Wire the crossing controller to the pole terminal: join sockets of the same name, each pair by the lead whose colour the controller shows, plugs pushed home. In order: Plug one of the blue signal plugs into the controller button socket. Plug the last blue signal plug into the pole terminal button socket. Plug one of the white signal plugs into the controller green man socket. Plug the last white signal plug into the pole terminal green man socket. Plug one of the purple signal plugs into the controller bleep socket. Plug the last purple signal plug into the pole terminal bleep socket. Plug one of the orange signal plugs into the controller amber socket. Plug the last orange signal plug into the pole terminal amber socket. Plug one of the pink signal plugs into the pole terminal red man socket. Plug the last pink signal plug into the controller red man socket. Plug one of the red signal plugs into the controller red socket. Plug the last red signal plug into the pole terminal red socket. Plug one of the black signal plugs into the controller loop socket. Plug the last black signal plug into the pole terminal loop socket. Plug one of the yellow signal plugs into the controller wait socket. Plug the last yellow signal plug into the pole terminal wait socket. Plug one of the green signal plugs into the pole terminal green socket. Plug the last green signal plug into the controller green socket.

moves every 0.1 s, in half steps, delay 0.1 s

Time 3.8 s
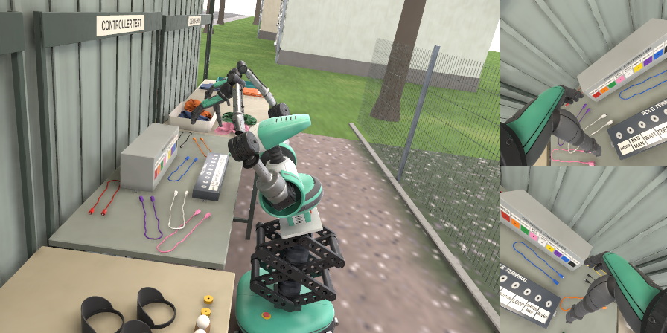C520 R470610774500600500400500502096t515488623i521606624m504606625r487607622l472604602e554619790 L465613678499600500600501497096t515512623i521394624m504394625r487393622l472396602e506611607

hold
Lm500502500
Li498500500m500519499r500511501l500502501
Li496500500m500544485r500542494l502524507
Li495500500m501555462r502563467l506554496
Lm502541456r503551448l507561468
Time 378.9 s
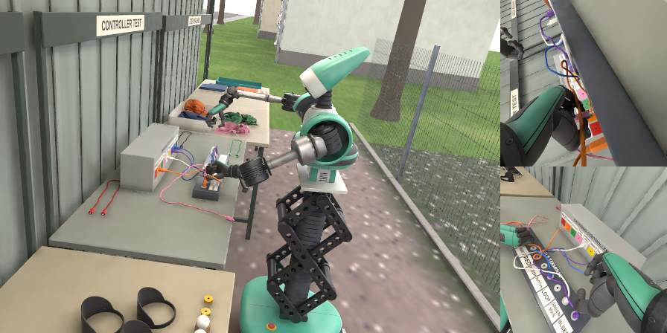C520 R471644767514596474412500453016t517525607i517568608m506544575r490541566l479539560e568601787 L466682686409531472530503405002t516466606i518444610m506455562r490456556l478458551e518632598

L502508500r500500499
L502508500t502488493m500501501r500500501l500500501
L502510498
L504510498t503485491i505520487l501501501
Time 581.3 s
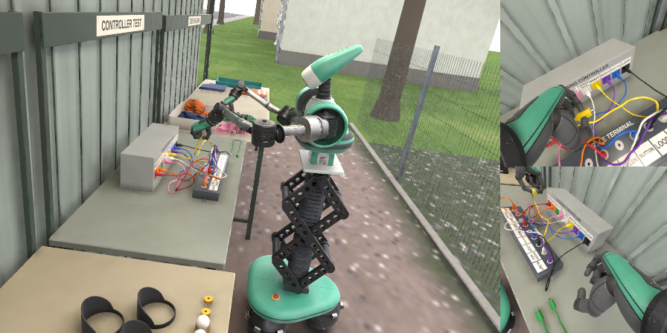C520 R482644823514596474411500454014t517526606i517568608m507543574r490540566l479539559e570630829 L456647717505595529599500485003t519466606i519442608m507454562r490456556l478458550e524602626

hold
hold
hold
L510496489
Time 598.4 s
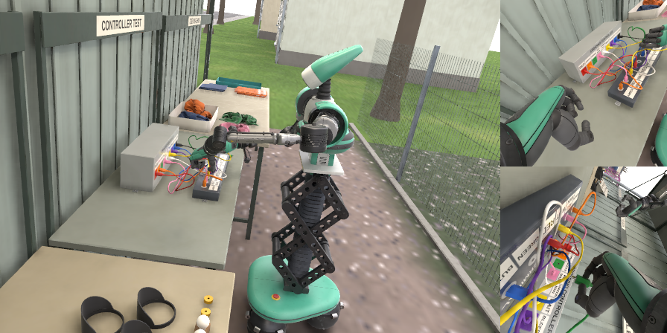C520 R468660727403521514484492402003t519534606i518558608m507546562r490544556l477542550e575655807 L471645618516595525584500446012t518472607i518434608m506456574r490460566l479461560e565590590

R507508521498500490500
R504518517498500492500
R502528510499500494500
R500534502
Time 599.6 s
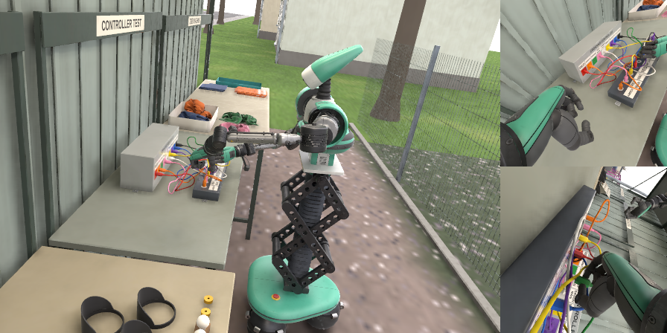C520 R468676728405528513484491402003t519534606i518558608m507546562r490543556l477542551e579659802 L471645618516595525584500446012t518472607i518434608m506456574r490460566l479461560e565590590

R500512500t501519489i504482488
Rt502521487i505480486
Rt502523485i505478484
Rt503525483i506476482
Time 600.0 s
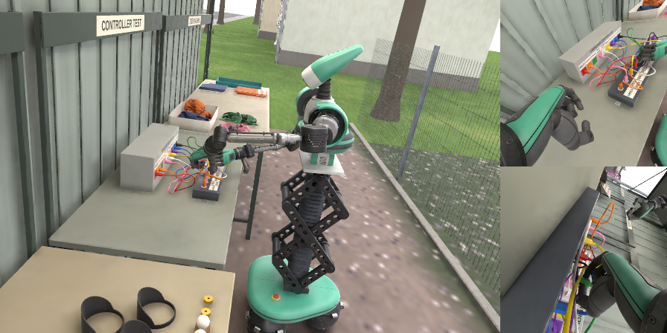C520 R468678727405528513484491402003t519534606i518557608m507546562r490543556l477542551e580659802 L471645617516595525584500446012t518472607i518434608m506456574r490460566l479461560e565590590

hold
hold
R500502500
R500506500500500502500
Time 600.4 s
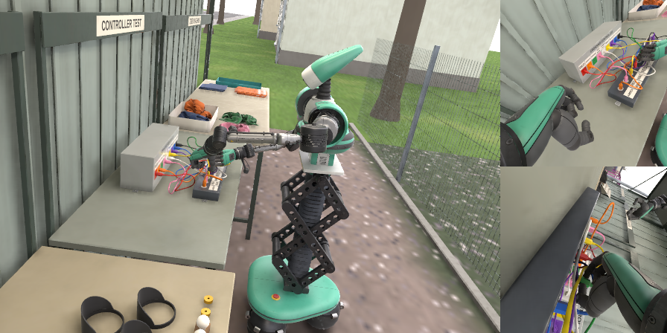C520 R468678727405528513484491402002t519534606i518557607m507546562r490543556l477542551e580659802 L471645618516595525584500446012t518472607i518434608m506456574r490460566l479461560e565590590

R500510500
R502512501
R500512500
R500510500
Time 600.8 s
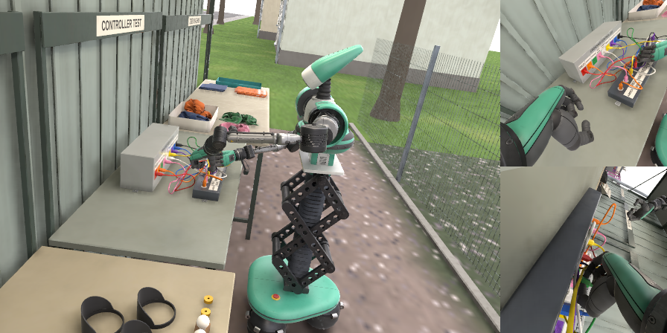C520 R468680728405527513484491402002t519535606i518557607m507546562r490543556l477542551e581660800 L471645618516595525584500446012t518472607i518434608m506456574r490460566l479461560e565590590

R500508500
R500510502500500500500
R503512503
R503514503
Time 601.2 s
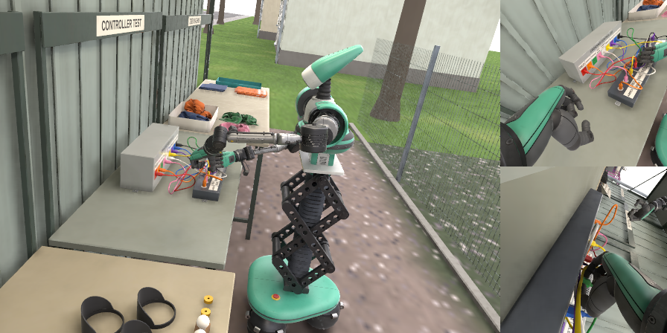C520 R468681727405527513484491402002t519535606i518557608m507546562r490543556l477542551e582661799 L471645617516595525584500446012t518472607i518434608m506456574r490460566l479461560e565590590

hold
hold
hold
R501506504
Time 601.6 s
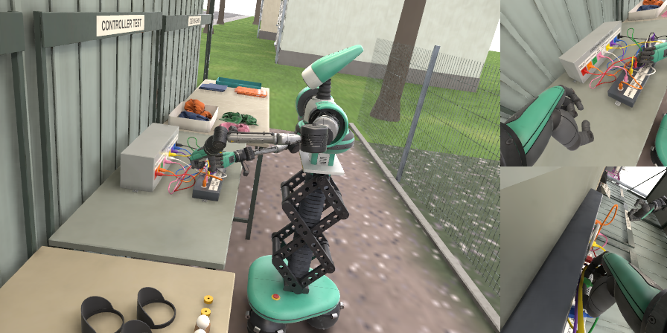C520 R468681727404526513484490402002t518535606i518558608m507546562r490543556l477542551e582661799 L471645617516595525584500446012t518472607i518434608m506456574r490460566l479461560e565590590

R501502504
R503496503
R505492503
R507496502
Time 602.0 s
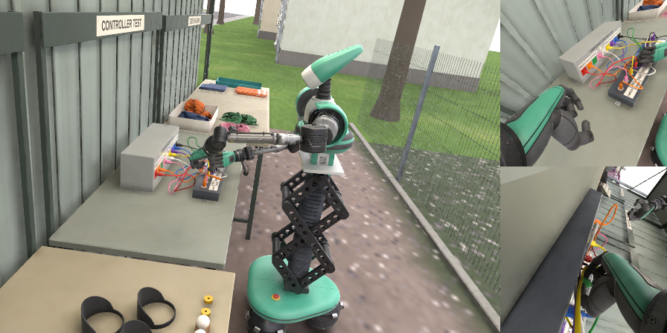C520 R468680728405527513484491402002t519535606i518557608m507546562r490543556l477542551e582661800 L471645617516595525584500446012t518472607i518434608m506456574r490460566l479461560e565590590

R507502502
R504508501t501524484i505477483
R502510500i506476483
R500514502t502525483i506475482
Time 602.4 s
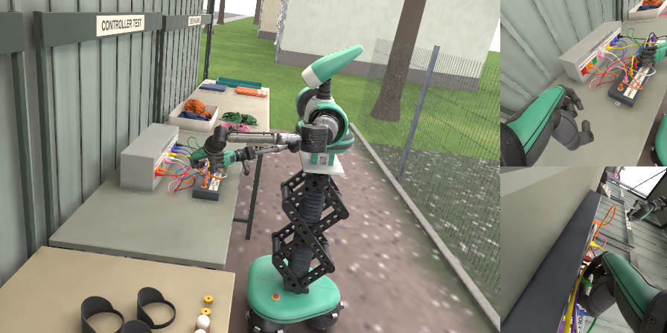C520 R469681728405527513484491402002t518535606i518557608m507546562r490543556l477542551e583661800 L471644618516595525584500446012t518472607i518434608m506456574r490460566l479461560e565590590

R501516504
hold
hold
hold
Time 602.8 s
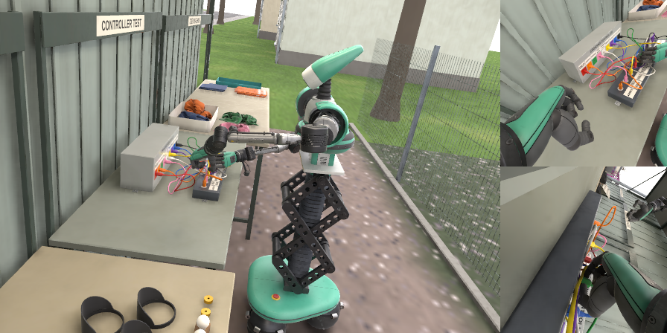C520 R470681727404526513484490402002t517535606i518558608m507546562r490543556l477542551e583661799 L471645617516595525584500446012t518472607i518434608m506456574r490460566l479461560e565590590

R499510504
R499506504
R497498503
R496494501
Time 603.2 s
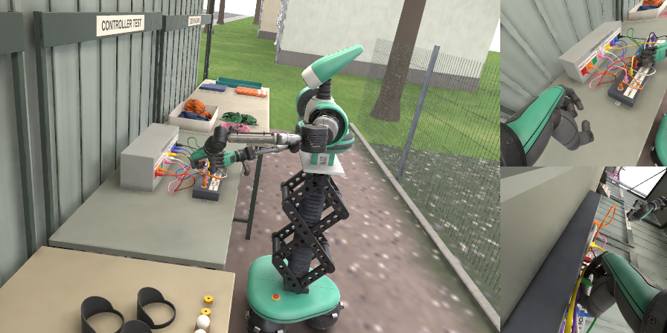C520 R469681727405527513484490402002t518535606i518558608m507546562r490543556l477542551e583661800 L471645617516595525584500446012t518472607i518434608m506456574r490460566l479461560e565590590

R492494500
R487496497
R491502496t502522486i505478485
R495506497t502518490i504481489m500500499r500501498l500500499
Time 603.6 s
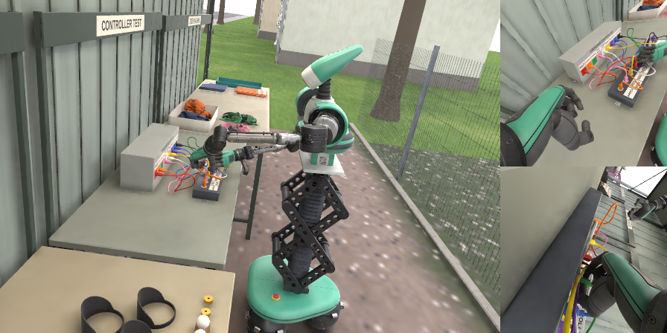C520 R467680728405527514483491402002t518535606i518557608m507546562r490543556l477542551e581660800 L471645618516595525584500446012t518472607i518434608m506456574r490460566l479461560e565590590

R500508500t501514493i503485492
R500510502r500501499l501500500
R501512504t501517490i503483489
R501514504t502520488i504481487m500500501r500500501
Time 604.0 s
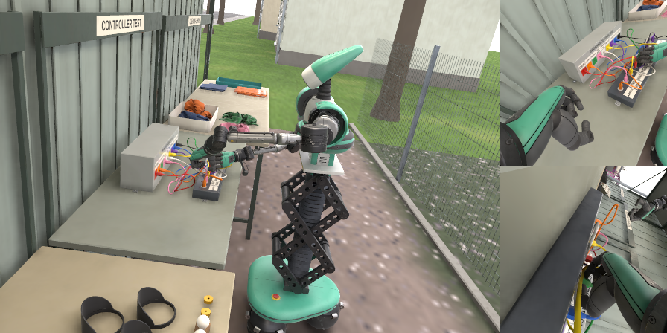C520 R468681727405527513484490402003t518534606i519557608m507546561r490544555l478542550e581661799 L471644617516595525584500446012t518472607i518434608m506456574r490460566l479461560e565590590

Rt503522486i505479485
Rt503524485i504477484
Rt504526483i506475482
hold
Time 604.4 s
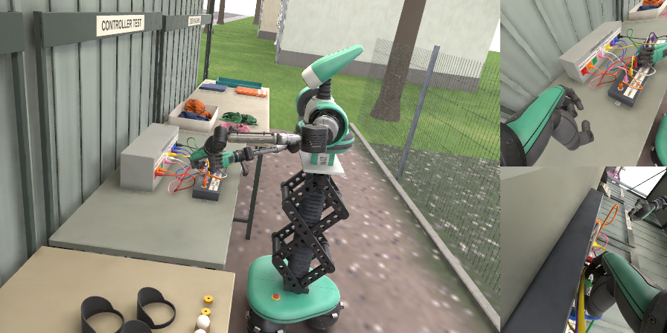C520 R468681727405527513484490402002t517535606i518557608m507546562r490544555l478542550e581661799 L471645617516595525584500446012t518472607i518434608m506456574r490460566l479461560e565590590

hold
R499514504
R500518506
R500524508
R501528510
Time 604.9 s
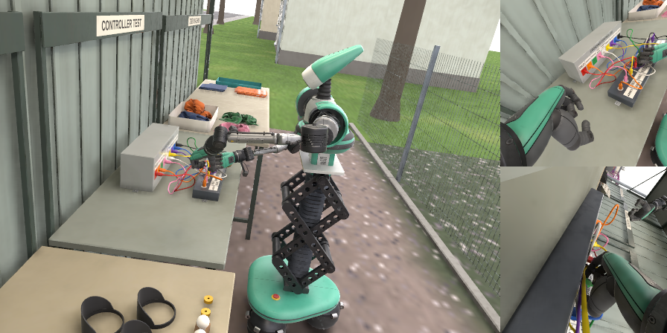C520 R468682727404526513484490402001t516536606i518558608m507546562r490544556l478542550e582661798 L471644617516595525584500446012t518472607i518434608m506456574r490460566l479461560e565590590

R501530510
R501532510
hold
R501528510
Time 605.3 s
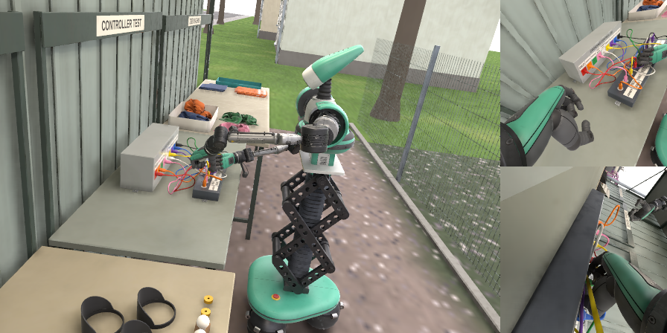C520 R468683727404526513484489402000t514537605i518559609m507546562r490544556l478542550e582662797 L471644617516595525584501446012t518472607i518434608m506456574r490460566l479461560e565590590

hold
hold
R499528513
R500528515
R498528517
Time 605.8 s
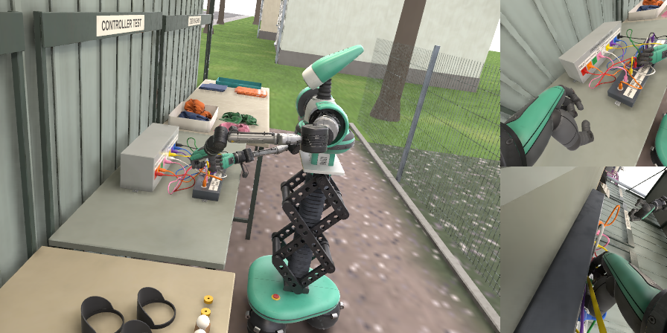C520 R468683727404526512484489402000t513538604i518559609m507546562r490544556l478542550e582662797 L471645617516595525584501446012t518472607i518434608m506456574r490460566l479461560e565590590

R496528516t508522486i507473480
R495526512
R496526507
R500526506
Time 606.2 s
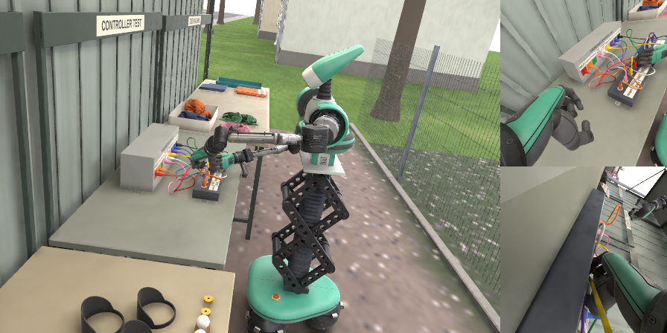C520 R467683728404526512484489402000t513539603i518560609m507546562r490544556l478542550e582662797 L471644617516595525584501446012t518472607i518434608m506456574r490460566l479461560e565590590

R504526507
R505526511
R506526515
R503526514
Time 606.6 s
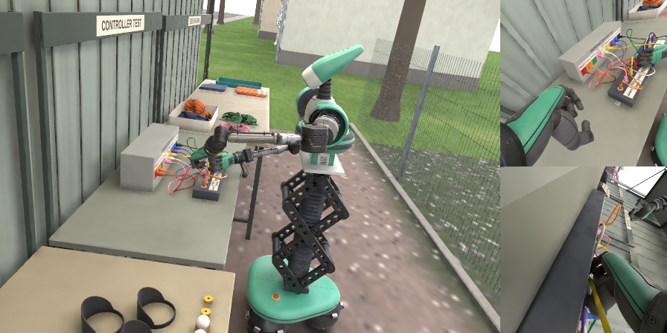C520 R467683728404526513484489402000t513539603i518560609m507546562r490544556l478542550e583662797 L471645617516595525584500446012t518472607i518434608m506456574r490460566l479461560e565590590

R501526510
hold
hold
hold
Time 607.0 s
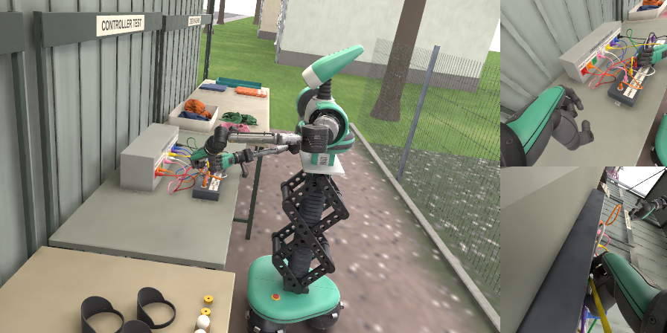C520 R467683728404526513484489402000t513539603i518561609m507546562r490544556l478542550e583662797 L471644617516595525584501446012t518472607i518434608m506456574r490460566l479461560e565590590

R499508504
R500494500
R500488500
R500486500
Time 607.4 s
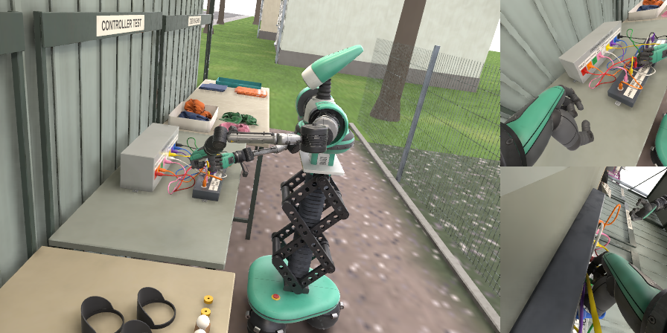C520 R467683728405528514483491402000t515538604i518560609m507546562r490544556l478542550e581661799 L471645618516595525584500446012t518472607i518434608m506456574r490460566l479461560e565590590

R500484498
R500486498t505519488i506474481
R500488500t505516491i505477485
R500488500t504512494i504481488m500500499r500500499l500500499
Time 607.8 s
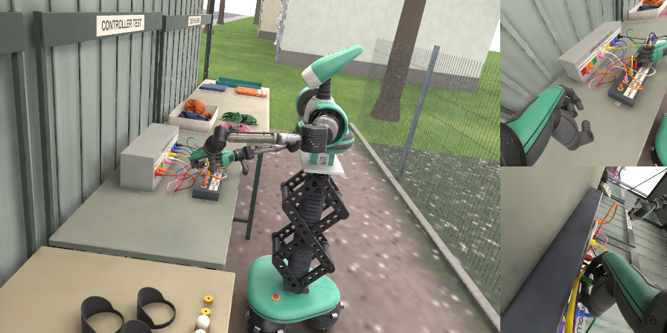C520 R467680728405527514484491402000t515537604i518559609m507546562r490544556l478542550e580660800 L471644618516595525584500446012t518472607i518434608m506456574r490460566l479461560e565590590

R500488498t504509496i503484491
R500486498t503510496l500499500
R500484500m500500501
R500480500
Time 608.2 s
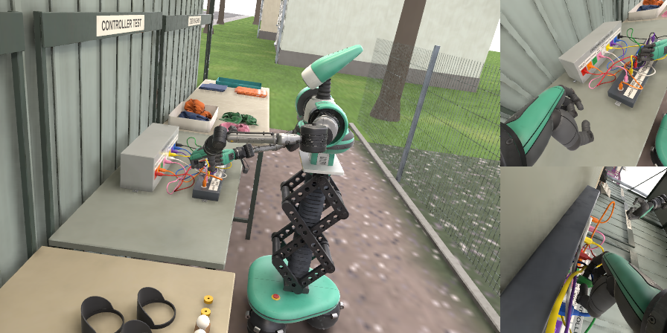C520 R467677727405527513484491402002t516535605i519558609m507546561r490544555l478542550e579659802 L471645618516595525584500446012t518472607i518434608m506456574r490460566l479461560e565590590

R500468500
R500454500
R500444500
R500444500
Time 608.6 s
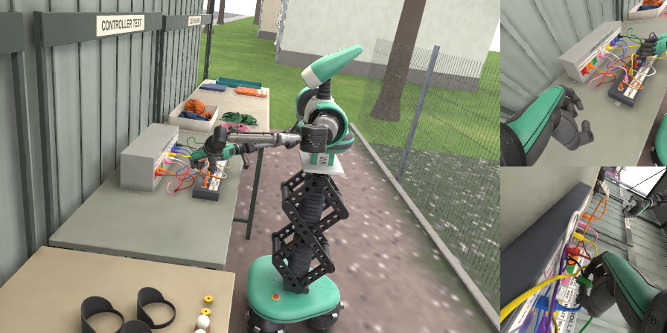C520 R467670727405527513484491402002t516535606i519558609m507546562r490544555l478541550e577657804 L471645618516595525584500446012t518472607i518434608m506456574r490460566l479461560e565590590

R500454500
R500468500
R500484500
R500494500
